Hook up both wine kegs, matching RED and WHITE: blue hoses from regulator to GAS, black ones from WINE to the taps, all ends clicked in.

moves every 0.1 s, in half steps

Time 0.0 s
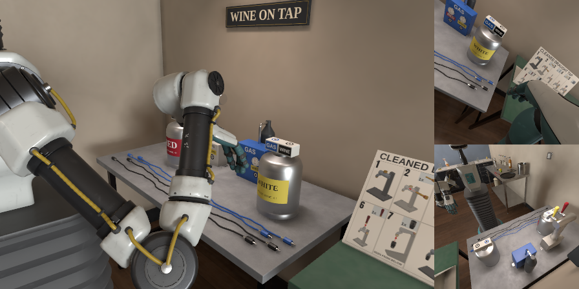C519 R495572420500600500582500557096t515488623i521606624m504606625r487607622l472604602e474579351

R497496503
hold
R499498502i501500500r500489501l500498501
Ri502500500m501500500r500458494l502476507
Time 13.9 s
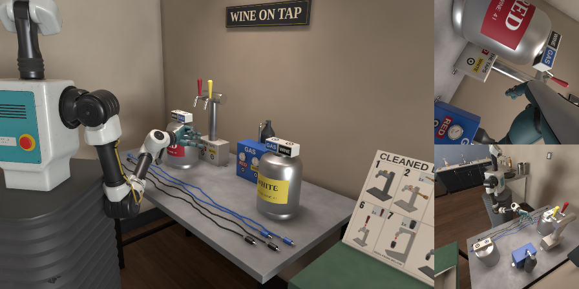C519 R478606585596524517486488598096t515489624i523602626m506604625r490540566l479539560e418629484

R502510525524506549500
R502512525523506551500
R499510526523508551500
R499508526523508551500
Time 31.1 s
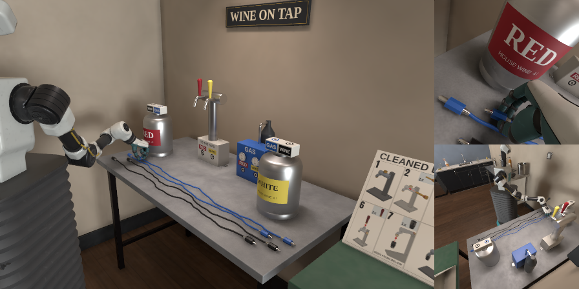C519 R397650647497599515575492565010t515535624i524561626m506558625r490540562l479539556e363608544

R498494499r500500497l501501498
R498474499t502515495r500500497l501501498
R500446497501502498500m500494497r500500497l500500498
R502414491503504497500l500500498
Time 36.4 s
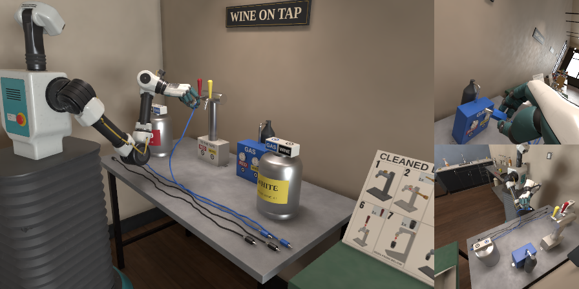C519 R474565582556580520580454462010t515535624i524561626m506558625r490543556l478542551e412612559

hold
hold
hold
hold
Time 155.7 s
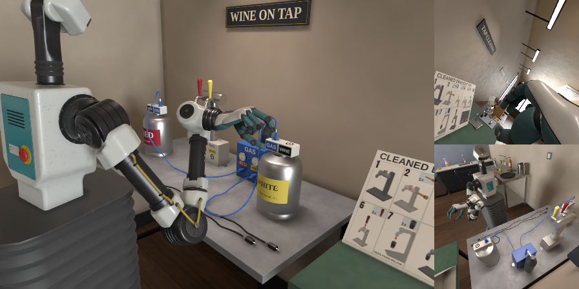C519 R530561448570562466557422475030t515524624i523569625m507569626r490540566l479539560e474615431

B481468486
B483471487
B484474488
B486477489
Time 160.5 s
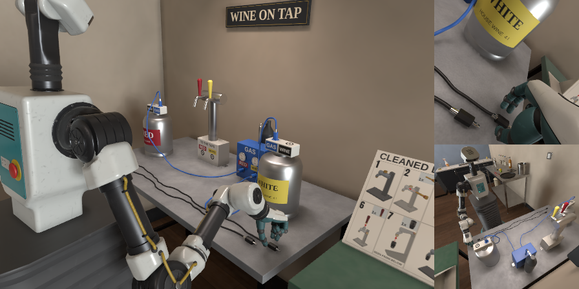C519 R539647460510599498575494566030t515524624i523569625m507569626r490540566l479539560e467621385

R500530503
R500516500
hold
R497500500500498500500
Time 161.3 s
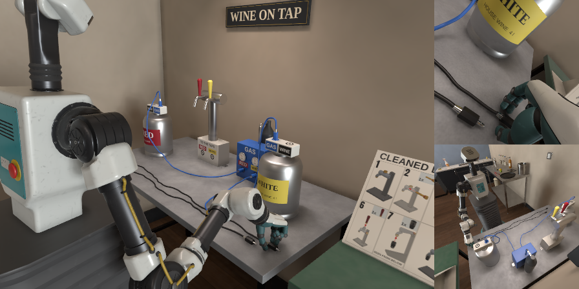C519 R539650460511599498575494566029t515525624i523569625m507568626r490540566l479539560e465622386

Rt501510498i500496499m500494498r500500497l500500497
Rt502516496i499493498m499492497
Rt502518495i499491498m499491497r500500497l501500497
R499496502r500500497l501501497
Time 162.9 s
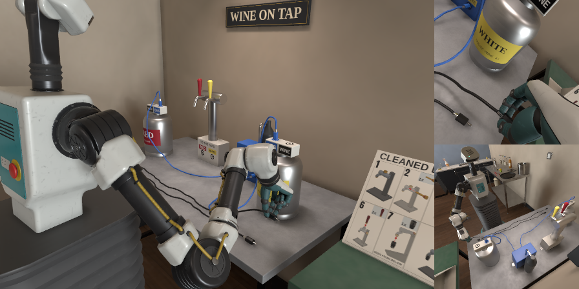C519 R537620460488599492568515572010t516536623i523560624m505560624r490543556l478541551e487609385

R485368508496486539500
R484370515505490531500
R485368521513494522500
R490370528521498515500
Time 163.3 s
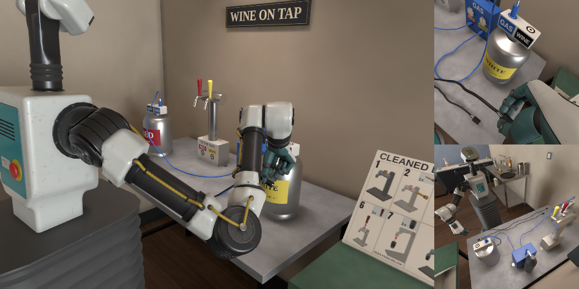C519 R533593464469595495559523577010t516536623i523559624m505560624r490543556l478541551e503593390

R494374532525502511500
R503378537528506510500
R513380540531508513500
R529390543538512517500
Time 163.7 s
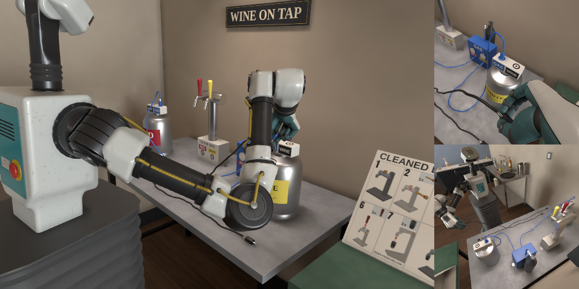C519 R534571471463592513561514578010t516536623i523559624m505560624r490543556l478541551e510582398

R542404546543516521500
R554426548544518522500
R563446553546518523500
R566468556547518524500
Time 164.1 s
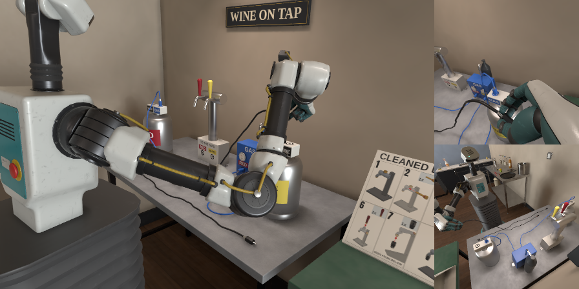C519 R547554484451573548570499572009t516535623i523559624m505560624r490543556l478541551e513577403

R567484557547518524500
R567502560547520524500
R565518563545520525500
R558534565542520525500
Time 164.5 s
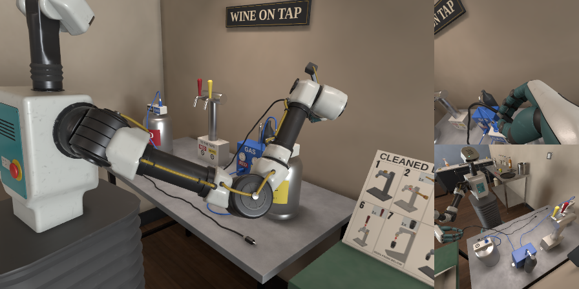C519 R561554498448543574579491561009t516535623i523559624m505560624r490543556l478541551e512581408

R552546565542520525500
R539550559537520521500
R528548550531518519500
R519540540524514515500
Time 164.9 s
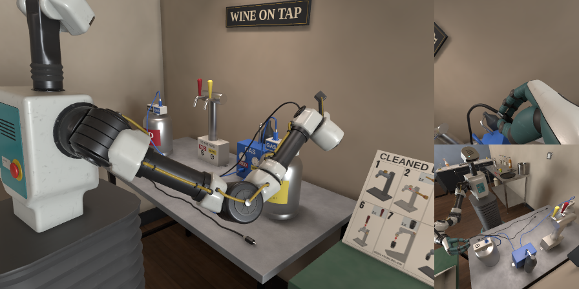C519 R570563510453515587587491548009t516535623i523559624m505560624r490543556l478541551e507588415

R514530530517512511500
R506516518509508508500
hold
hold
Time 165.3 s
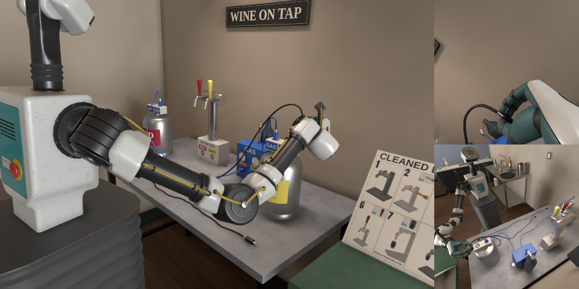C519 R572566514457508590590492544009t516535623i523559624m505560624r490543556l478541551e505591418

hold
hold
hold
R496496499
hold
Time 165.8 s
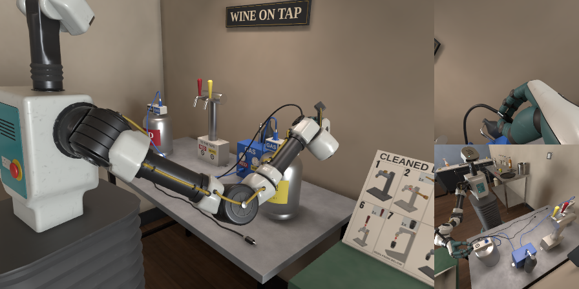C519 R572566513457508590590492544009t516535623i523559624m505560624r490543556l478541551e505591418

hold
R496494499
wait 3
R494498498501500498500
R475504492505500497500
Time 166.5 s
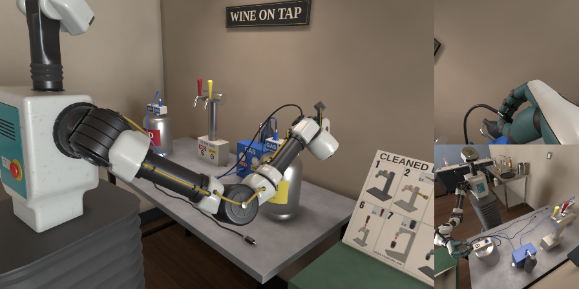C519 R571566513457508590590492544009t516535623i523559624m505560624r490543556l478541551e505591417

R456510487510498498500
R449516486511498499500
R456520487510498498500
R472524492
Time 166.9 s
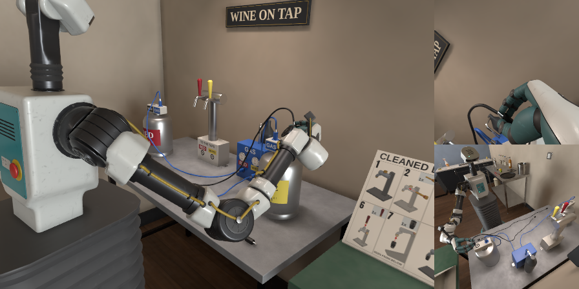C519 R563570510456502590589488544009t516535623i523559624m505560624r490543556l478541551e501598409

R487522497
R494516500
R496510502
R497504500
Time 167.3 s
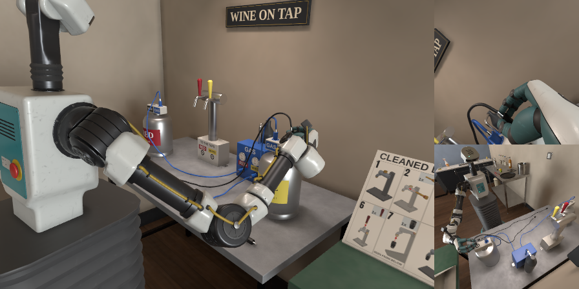C519 R562574510456502590589487544009t516535623i523559624m505560624r490543556l478541551e500600407

R496504499
R496504499501500498500
R496504499
R497504500
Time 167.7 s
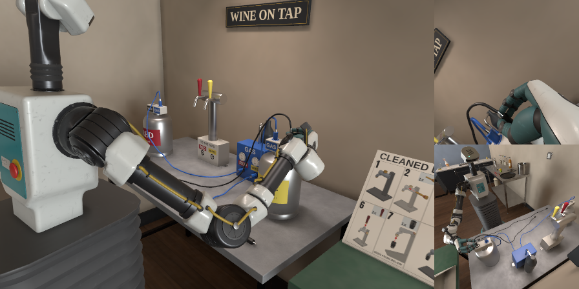C519 R562575510456502590589486544009t516536623i523559624m505560624r490543556l478541551e500600407

R497506500
hold
hold
R497498500
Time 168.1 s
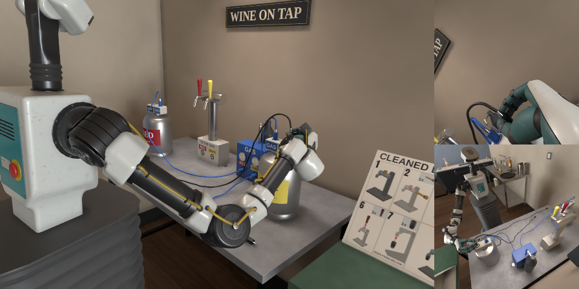C519 R562575510456501590589486544009t517536623i523560624m505561625r490543556l478541551e500600407

R496492499499500502500
R496486499
R496482499
hold
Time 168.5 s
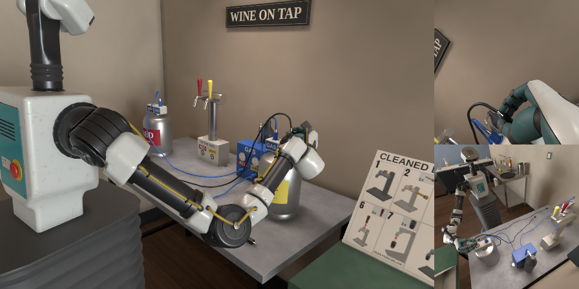C519 R562574510456501590589487544009t517536623i523560624m505561625r490543556l478541551e500600407

hold
hold
hold
hold
R497496500507500495500
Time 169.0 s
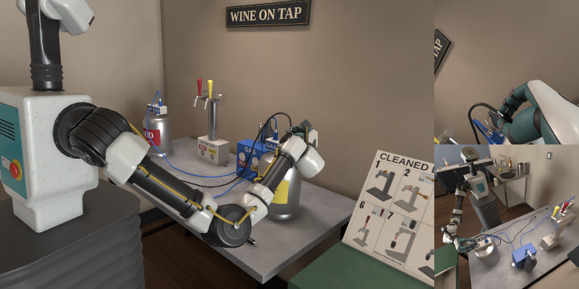C519 R562573510456502590589487544009t517536623i523560624m505561625r490543556l478541551e500600407

R497496503512500489500
R497498503509500492500
R496500502
R496502499
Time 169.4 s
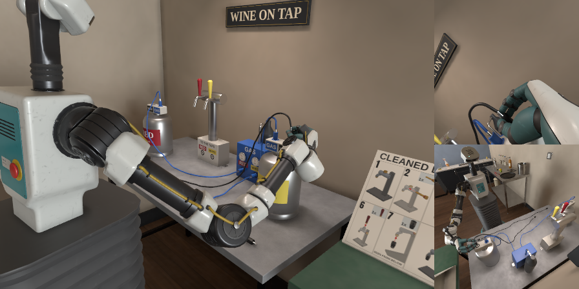C519 R562574511456498590588480543009t517536623i523560624m505561625r490543556l478541551e500600407

R496506499501500498500
R496506499
R497504500
R497502500
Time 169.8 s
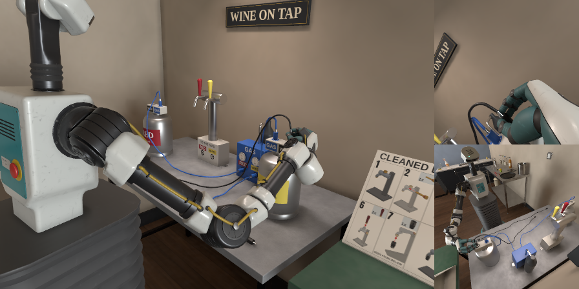C519 R562576510456498590588479543009t517536623i523560624m505560625r490543556l478541551e500600407

R494500500
hold
R497498500
hold
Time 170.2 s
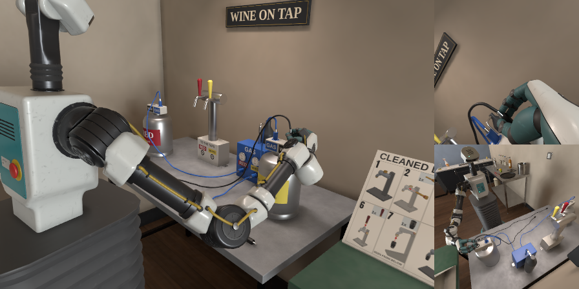C519 R561576511456498590588479543009t517536623i523560624m505560625r490543556l478541551e500600407

hold
hold
R496502499501500498500t501518494i499492498m500489496
R497508497501500496500t501522492i499490497m500488495
R497512497502500494500t501522491i499489496m500487494
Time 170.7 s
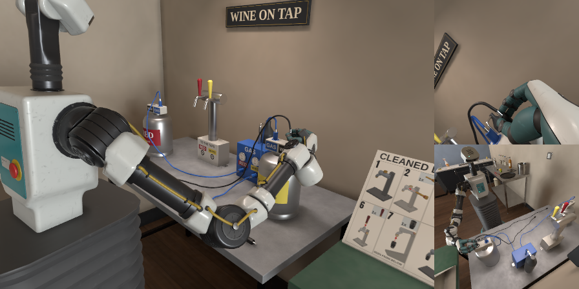C519 R561577510456498590588478543009t518537623i523560625m506561625r490543556l478541551e500600407

R498512499501500496500t500522490i498487495m500485493
R498514499500500497500t500522490
R498512499
R497508497
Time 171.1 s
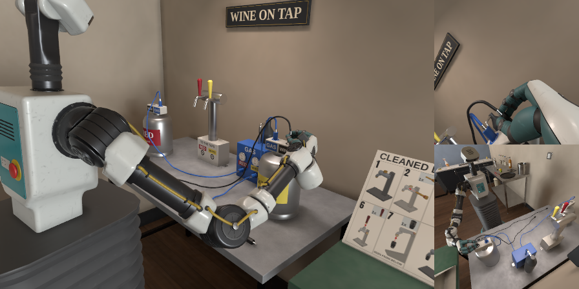C519 R561578510455498590587475543008t519538623i523560625m507561625r490543556l478541551e500600407

hold
hold
hold
R497514497501500496500
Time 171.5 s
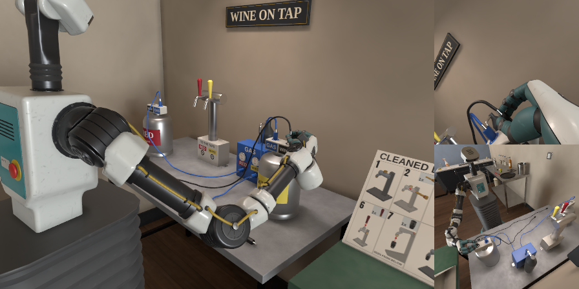C519 R561578510455498590587475543008t519538623i523561625m507561625r490543556l478541551e500600407

R497520497502500491500
R497522497502500491500
R498524499501500493500
R498526499500500494500
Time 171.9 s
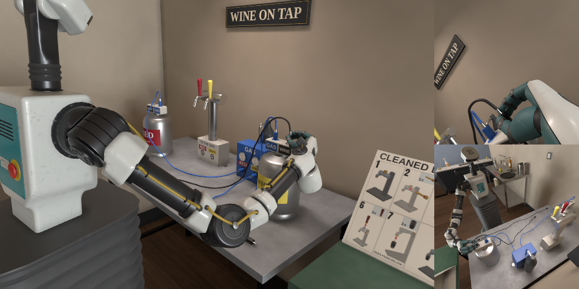C519 R561579510455497589585468541008t521539622i524562625m507562626r490543556l478541551e500600407

R498526499
R497526497
R498524496
R497524500
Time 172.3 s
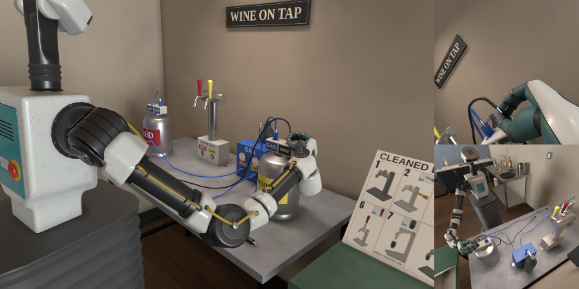C519 R561581509455497589585466541008t522541622i524564626m507563626r490543556l478541551e500600407

R496516505
R497512503495500503500
R502506501494500508500
R502502501492500509500
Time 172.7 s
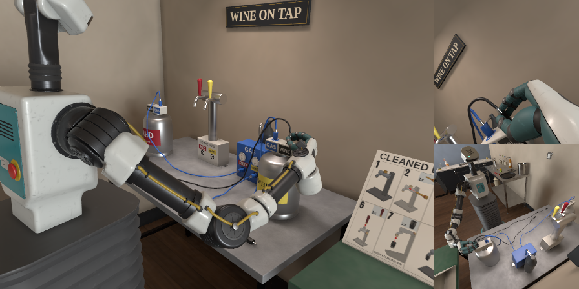C519 R561580510455497589585468542008t521540622i524563625m507562626r490543556l478541551e500600407

R500498500492500509500
R500494500495500509500
R499492502t499522491i498486496m498484493
R499494502497502503500
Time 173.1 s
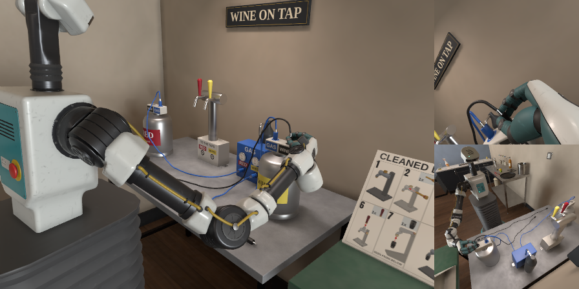C519 R561580510455498589587474543008t519538623i523561625m506561626r490543556l478541551e500600407

R497494500
Rt499523490i498486495m500484493
hold
hold
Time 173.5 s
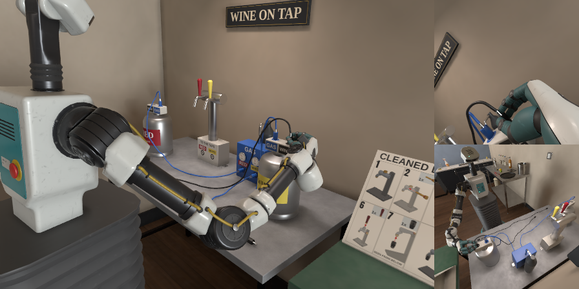C519 R562580510456498590587475542008t519537623i524559625m506560626r490543556l478541551e499600406

R496490502
R496484502t500525489i497486494m500484492
R496484502
Rt500525489i498487495
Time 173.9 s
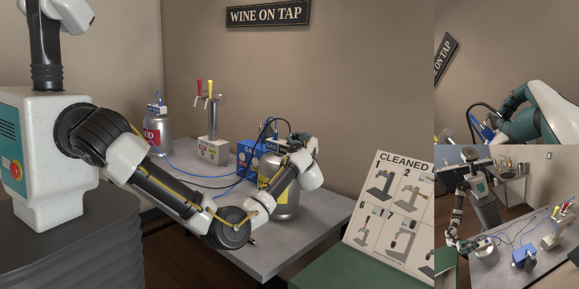C519 R562579509456499590587476542006t518536624i523556624m507558625r490543556l478541551e499600406

Rt500517493i499494498m499492496r499499502l500499501
Rt498501499i501505501m499503499r500499503l501499505
Rt498490500i501512501m500510500r500498508l501497506
Rt498488500i501514501m500512500r500499505l501499507
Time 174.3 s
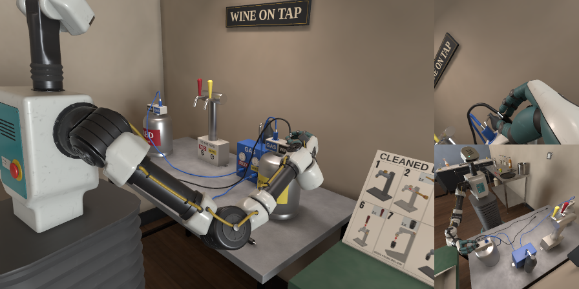C519 R562578510456498590587475542017t516531624i524563625m507564625r490541561l479539556e499600406

Rt499488501i500511501m500510501
Rt499495501i500504501m499504501r500500502
Rr500500502l500500501
R498496496t500501500i500499500m500499500r500500502
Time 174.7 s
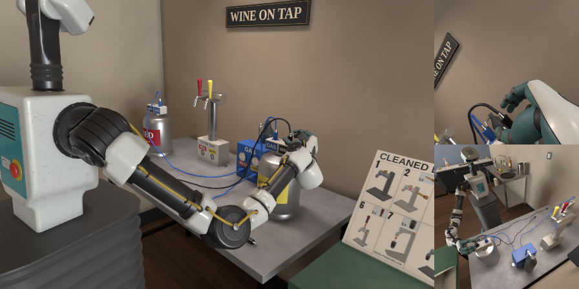C519 R562578510456498590587475542032t515523625i524570626m506570626r490541564l479539559e500600406

R504494480
R510494461r500499501
R506492447r500499501
R498492446
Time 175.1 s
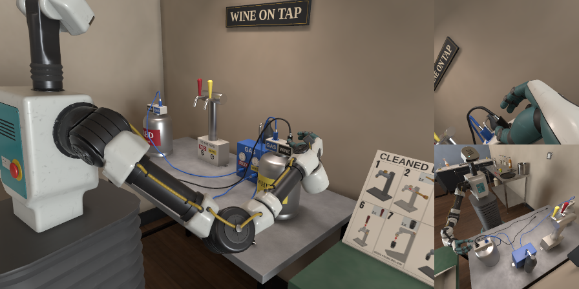C519 R564578501456498590587475542031t515524624i524570626m506570625r490540566l479539559e501598399

R494492466
R493494489
hold
hold
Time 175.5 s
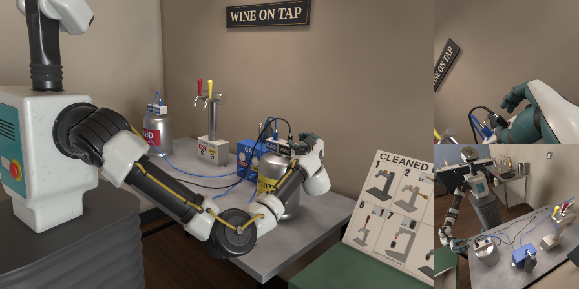C519 R563577499456498590587475542031t515524624i524570626m506570625r490540566l479539559e501596394

R490466494497494495500
R479432488491486489500
R465402489486480483500
R448394493483476480500
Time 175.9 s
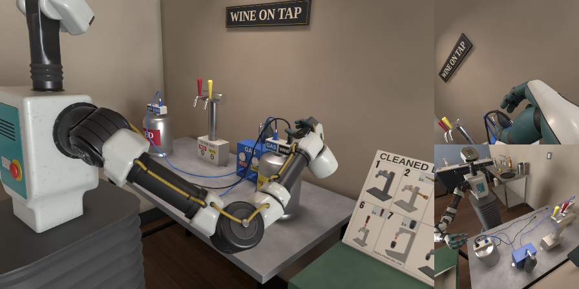C519 R558564496447509584580471553031t515524624i524570626m506570625r490540566l479539559e505591392

R425402505477474478500
R405420513471472478500
R387448512464474477500
R384472501458478478500
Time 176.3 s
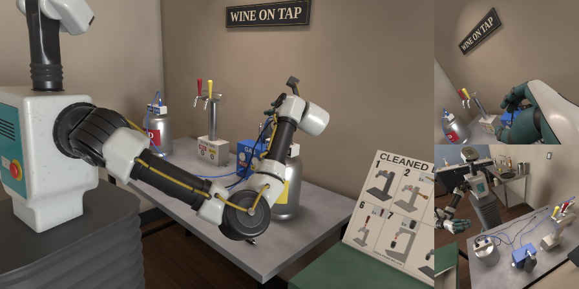C519 R537551497436536568563475573031t515524624i524570626m506570625r490540566l479539559e508585395

R393486488457482479500
R406490478459484481500
R423494474465486483500
R440494475472488487500
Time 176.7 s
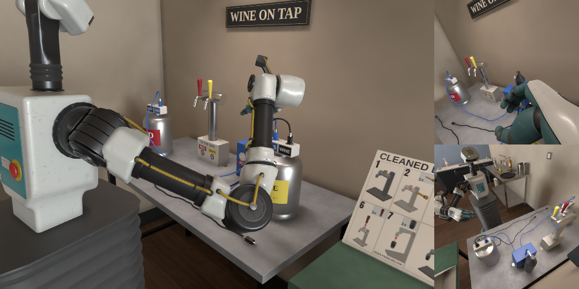C519 R521551493436559550554487583031t515524624i524570626m506570625r490540566l479539559e510583397

R465494486482494493500
hold
hold
hold
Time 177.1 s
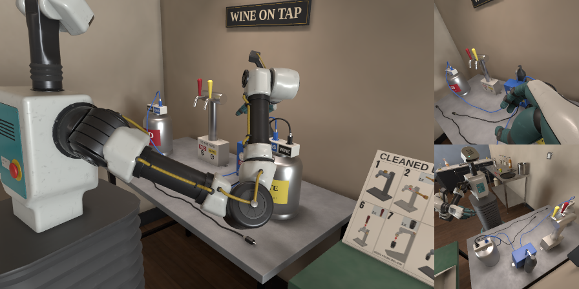C519 R517551491437564544552492585031t515524624i524570626m506570625r490540566l479539559e511582399

hold
B501503500
B504509501
B507517503
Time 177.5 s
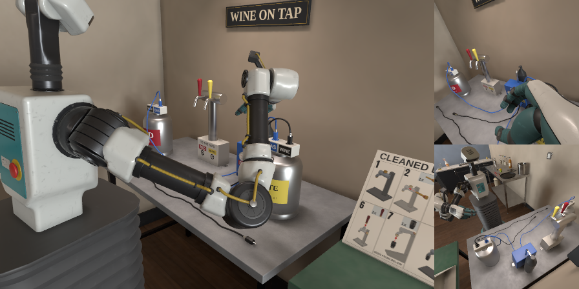C519 R516551492437564544551492585031t515524624i524570626m506570625r490540566l479539559e510582401

B510524504
B512529504
B515535505
R498498499 B517541506
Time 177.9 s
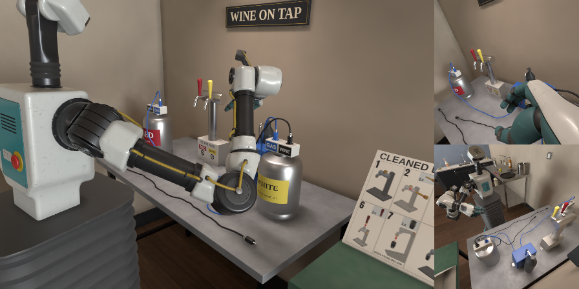C519 R508551507436564543550492586031t515524624i524570626m506570625r490540566l479539559e504582414

B520547507
B521551507
B523555508
B524558509
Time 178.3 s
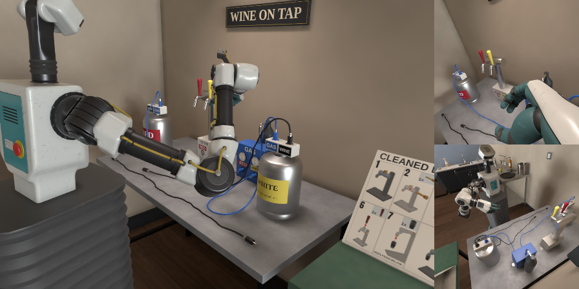C519 R496551528435564541548492587031t515524624i524570626m506570625r490540566l479539559e493582437

B526562509
B527564509
B527566509
B527567510
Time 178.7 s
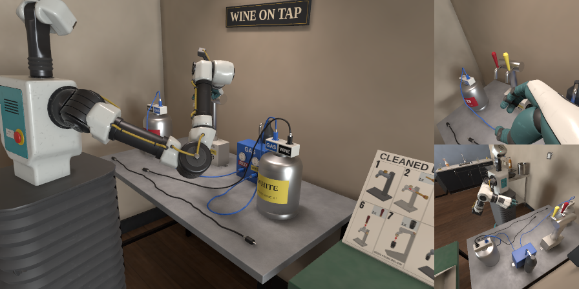C519 R476551561434564539546492589031t515524624i524570626m506570625r490540566l479539559e478582465

B528568510
B528566510
B527566509
B526564509
